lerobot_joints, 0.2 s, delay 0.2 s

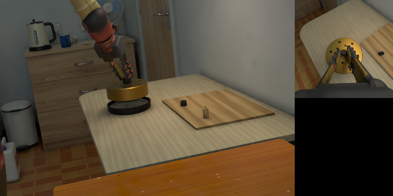R joints -38 23 43 85 109 16 49, 541 497 131, 27 55 -79, 90 -44 0, 22. Torso joints 241. Camera 505 -918 417, 7 96 -26, 99 -11 -11
{"j1.pos": -38.3, "j2.pos": 23.2, "j3.pos": 42.6, "j4.pos": 84.5, "j5.pos": 109.3, "j6.pos": 16.3, "j7.pos": 49.3, "grip.pos": 17, "t1.pos": 241.5}

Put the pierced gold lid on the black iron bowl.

{"j1.pos": -38.2, "j2.pos": 23.7, "j3.pos": 47.0, "j4.pos": 80.8, "j5.pos": 113.1, "j6.pos": 16.8, "j7.pos": 45.2, "grip.pos": 0, "t1.pos": 241.5}
